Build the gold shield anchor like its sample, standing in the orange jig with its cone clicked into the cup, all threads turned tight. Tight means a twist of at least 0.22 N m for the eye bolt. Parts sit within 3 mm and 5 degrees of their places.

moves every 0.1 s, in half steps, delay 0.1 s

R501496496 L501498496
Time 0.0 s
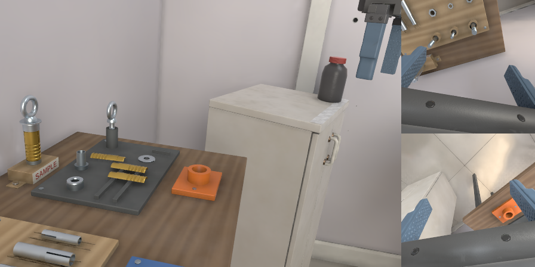C519 R567518380500600500433500425110e692482372 L427521296500600500434500425110e434479170

B501498503
B502491510
B504482520
B506473529
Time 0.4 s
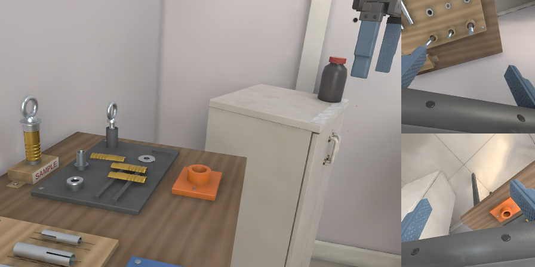C519 R565518380500600500435500424110e690482375 L426521295500600500435500424110e435479169

R502500502 B507466537
B509460544
B512454551
B513450556
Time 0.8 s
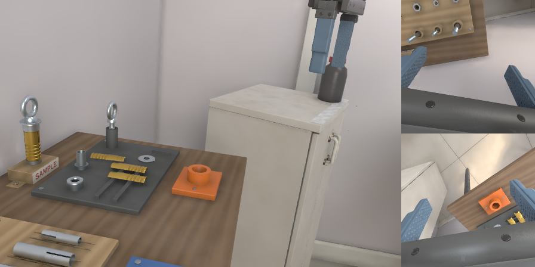C519 R548518388500600500445500417110e676482395 L422521284500600500445500416110e445479162

B514446561
B514444562
B514446561
B513447559
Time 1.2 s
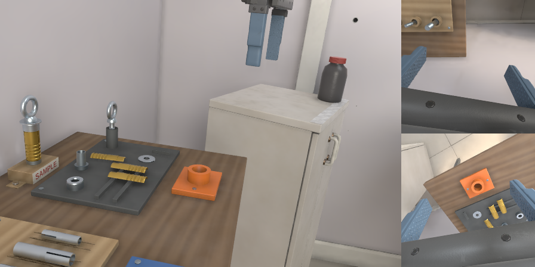C519 R523519393500600500461500408110e648482423 L418521269500600500462500408110e462479152

B512451555
B512454552
B510461543
B508467536
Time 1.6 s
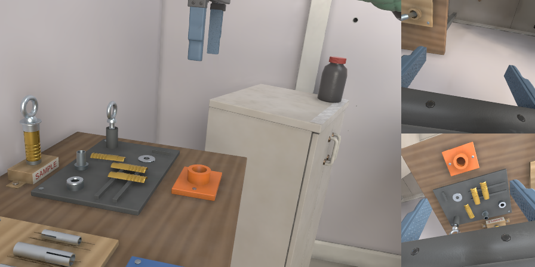C519 R500519394500600500477500403110e616482444 L417521254500600500477500403110e481479146

B506474529
B503484519
B501493509
hold
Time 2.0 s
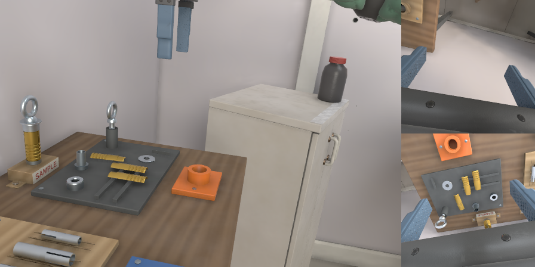C519 R490519393501600500484500401110e599481453 L417521247500600500485500401110e491479143

hold
hold
hold
hold
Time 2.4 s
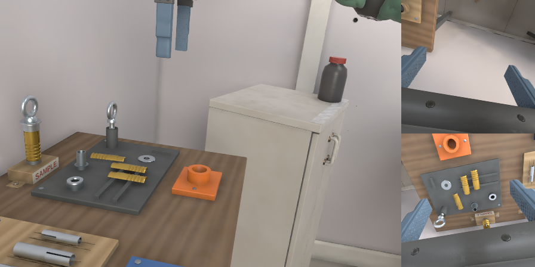C519 R489518392500600500485500401110e599482454 L417521246500600500485500401110e491479143

hold
hold
hold
hold
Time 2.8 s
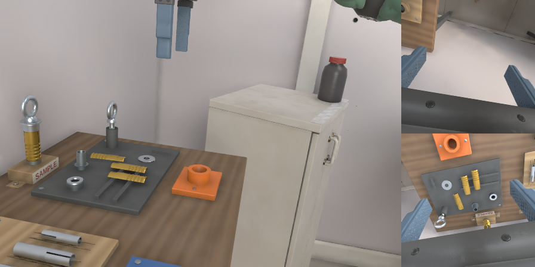C519 R490518393500600500484500401110e599482454 L417521246500600500485500401110e491479144

R494506501500508500460
R483518503500520500460
R466534507500536500460
R447550509500552500460
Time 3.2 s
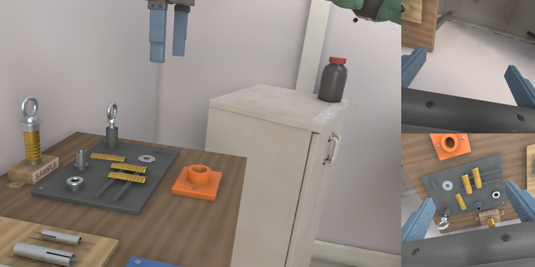C519 R488520393500600500478500403097e598482453 L417521246500600500485500401110e491479144

R436564513502562500460
R429572516502570500464e437512480
R427574515502574502500
R427574515502574502500
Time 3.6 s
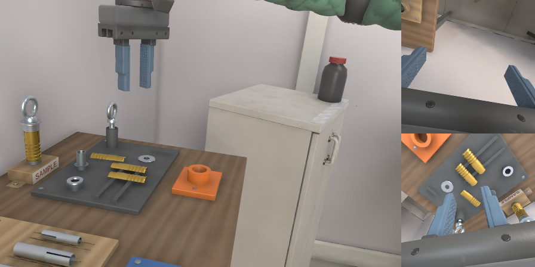C519 R474535396501600500436501423036e588485451 L417521246500600500485500401110e491479144

R427578517502574502500
R427578515500574502500
R434572513500568502500
R444560513502556502500e437522470
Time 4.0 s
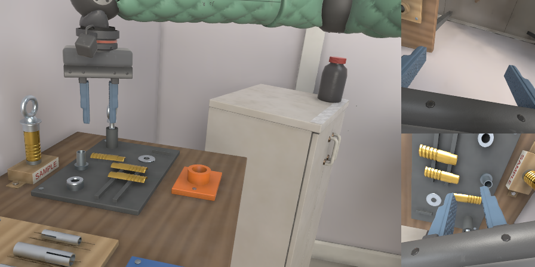C519 R457553400501600500405501469034e575490446 L417521247500600500485500401110e491479144

R461544508502540502500e450516475
R479524504502522502500
R494510501502510502500
hold
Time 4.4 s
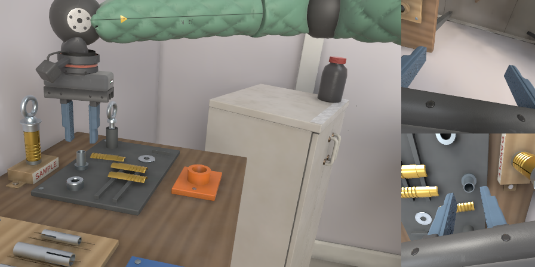C519 R448564403500600500400500501034e568493443 L417521247500600500485500401110e491479144

R502496498500500500500
hold
R500498498
R501510496
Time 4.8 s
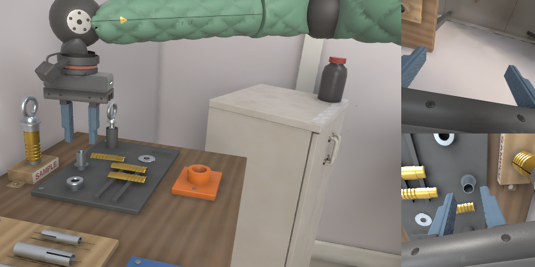C519 R448564403500600500400500502034e568493442 L417521246500600500485500401110e491479144

R501522496
R501524496
R500518498
R502512498
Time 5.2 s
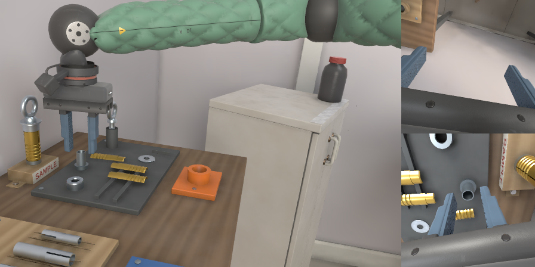C519 R448569402500600500400500502034e567495442 L417521246500600500485500401110e491479144

R502506498
hold
hold
R502496498500500500466
hold
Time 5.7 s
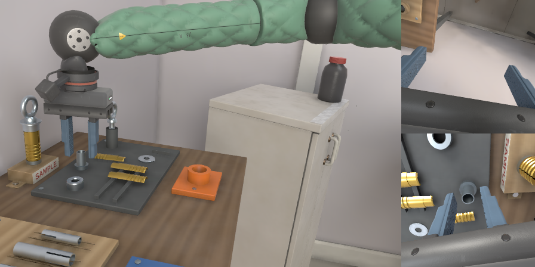C519 R448571402500600500400500502034e567496442 L417521246500600500485500401110e491479144

hold
hold
hold
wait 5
R503492497
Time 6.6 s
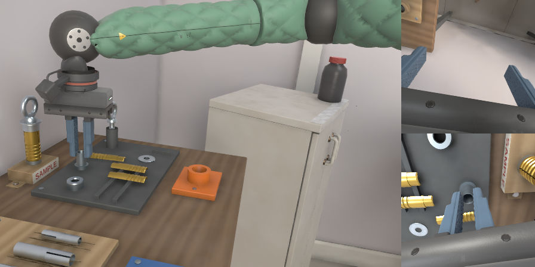C519 R448571402500600500400500502015e567496442 L417521246500600500485500401110e491479144

hold
hold
hold
R503488497
R507480497500502500500
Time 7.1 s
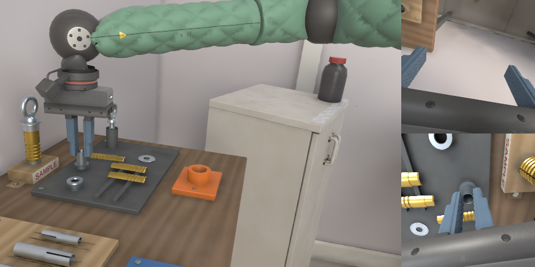C519 R448571402500600500400500502015e567496442 L417521246500600500485500401110e491479144

R525470497500512500500
R550464494500524500500
R581468493500540500500
R606476492500556500500e571492531
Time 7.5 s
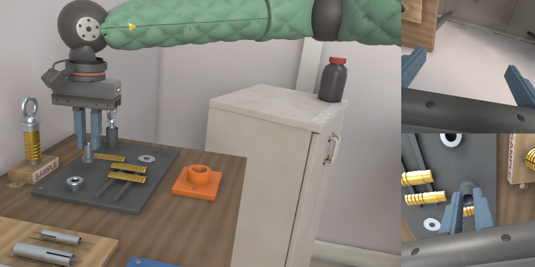C519 R453566402500600500401500511015e572494445 L417521247500600500485500401110e491479144

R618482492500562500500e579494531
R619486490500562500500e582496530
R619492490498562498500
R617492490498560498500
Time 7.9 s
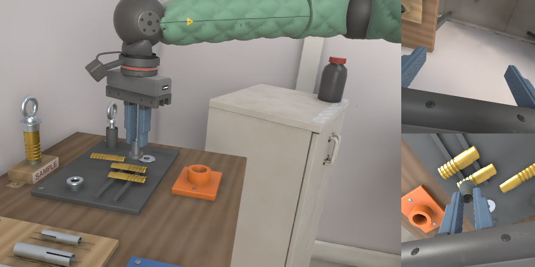C519 R474562401499600501412499548015e593492453 L418521247500600500485500401110e491479143

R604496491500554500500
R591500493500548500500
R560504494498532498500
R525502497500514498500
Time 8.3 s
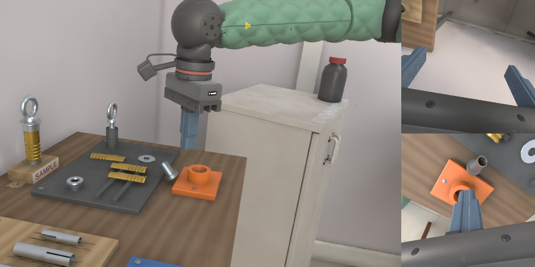C519 R500562399499600501444499583000e612493457 L418521246500600500485500401110e491479144

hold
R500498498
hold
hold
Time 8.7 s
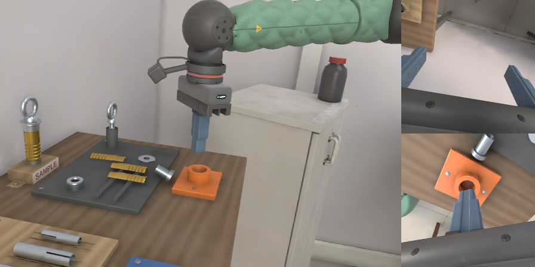C519 R503562399500600501449500586000e615493457 L417521246500600500485500401110e491480144

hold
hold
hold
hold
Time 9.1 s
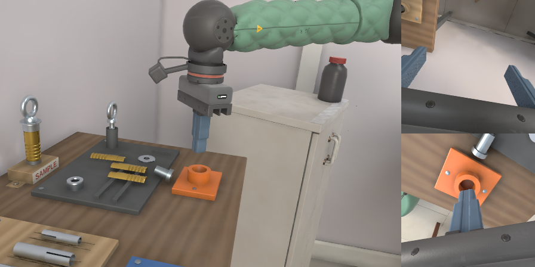C519 R504562399500600501449500586000e615493457 L417521247500600500485500401110e491479144

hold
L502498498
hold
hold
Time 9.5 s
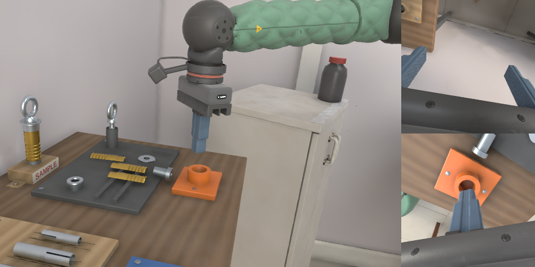C519 R503562399500600501449500586000e615493457 L417521247500600500485500401110e491479144

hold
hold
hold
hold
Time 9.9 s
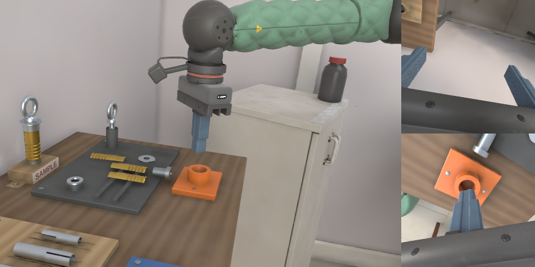C519 R503562399500600501449500586000e615493457 L417521247500600500485500401110e491480144

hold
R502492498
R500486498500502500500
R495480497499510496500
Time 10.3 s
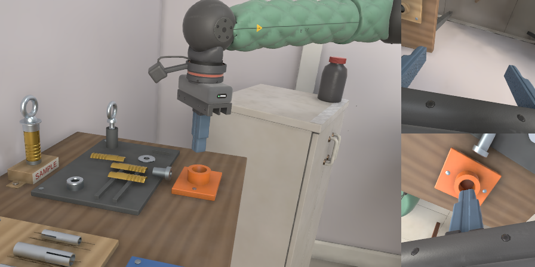C519 R503562399500600501449500586000e615493457 L417521247500600500485500401110e491480144

R484478499499522487532
R471492502499538477500
R459508502500550469500
R455518501504556464500
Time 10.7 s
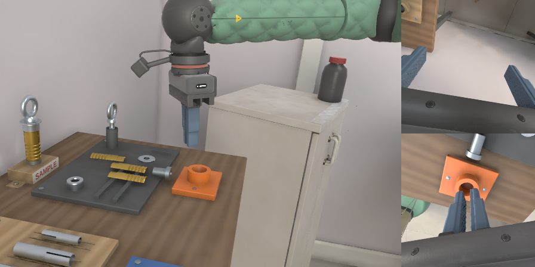C519 R498560399513599498470506595019e607493456 L417521246500600500485500401110e491480144

R457522501507554465500e394506471
R463522502509548469500e408504472
R469520502509540475500
R482516500508526483500
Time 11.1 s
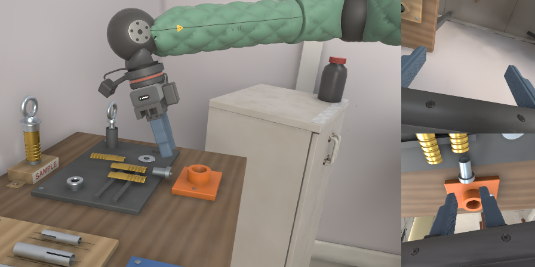C519 R489565400536593493509504599032e588494451 L417521247500600500485500401110e491480144

R490512500506514489500
R498506500503506497500
R500500498
hold
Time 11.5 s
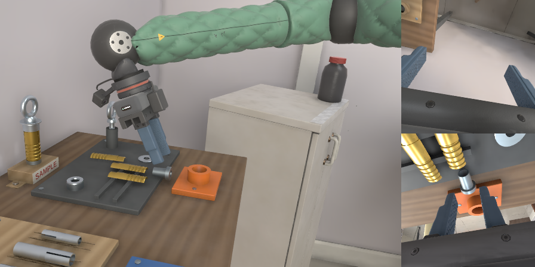C519 R487568400542591492520500598032e581495449 L417521247500600500485500401110e491480144

hold
R502506498499500496500
R505518497498500491500
R505524497498498491500
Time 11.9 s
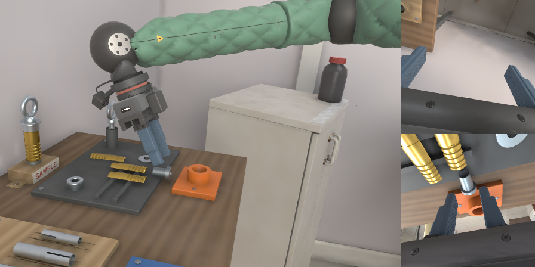C519 R487570400543590491520500598032e581495448 L417521246500600500485500401110e491480144

R505522497499498494500
R505518497499500496500
R502512498500500498500 L503496497
R502506498
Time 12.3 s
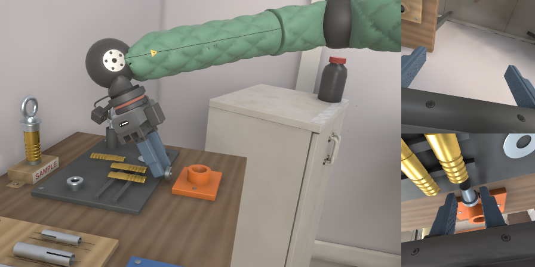C519 R488575400548587491519500598032e578498447 L417521247500600500485500401110e491480144

R502502498
R500500498
R500498498
R502496498500500500477
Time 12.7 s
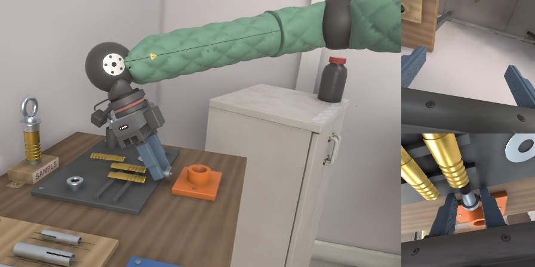C519 R487576400548587491519500598032e578498447 L417521246500600500485500401110e491480144

R502496498
hold
hold
hold
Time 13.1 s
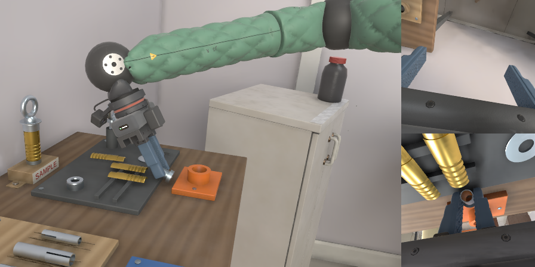C519 R487576400548587491519500598016e578498447 L417521246500600500485500401110e491480144

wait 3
R502490498
R500482498500500502500
R490464498498498512500
R480454498493494525500
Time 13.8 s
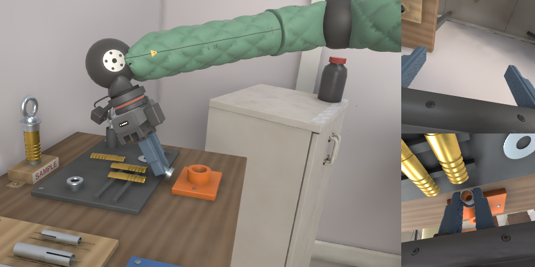C519 R487575400547588491519500598016e578498447 L417521247500600500485500401110e491480144

R464458496489490543500
R452472496486486556500
R446482497487484563500e544500515
R444488496488484565500
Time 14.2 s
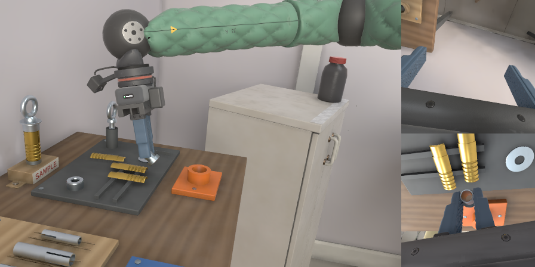C519 R480567400521597486510512599016e587496451 L418521246500600500485500401110e491480144

R442490496490484567500
R444492496492486566500
R444494496496486569500
R444496496498486569500
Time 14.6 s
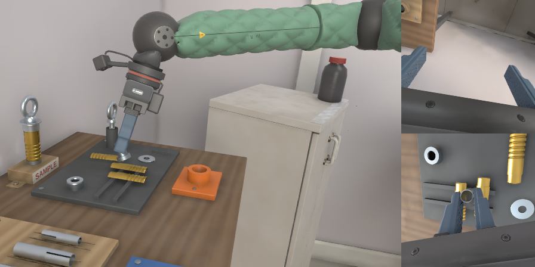C519 R465565399469593478487519597016e599498454 L417521246500600500485500401110e491480144

R446500497498488567500e522518503
R447502497500488567500
R454506496503490562500
R464514498503494552500
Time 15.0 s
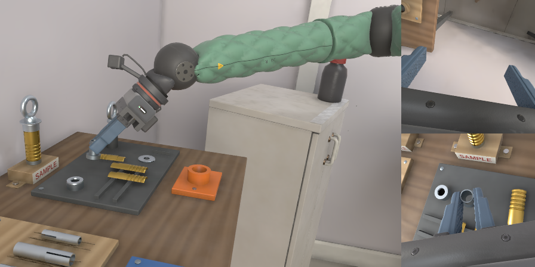C519 R453566399431567473471508595016e607501456 L417521246500600500485500401110e491479144

R476518497501496535500
R488520498502498521500
hold
R503500497500500502500
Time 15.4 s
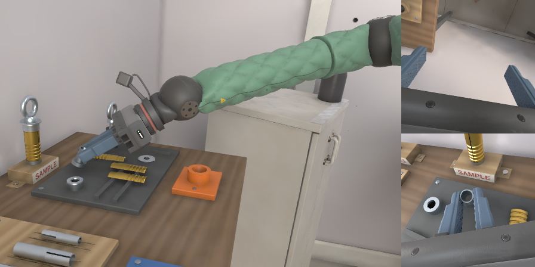C519 R448570399418551472467500595016e608507455 L417521247500600500485500401110e491479144

hold
hold
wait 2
R501498496
hold
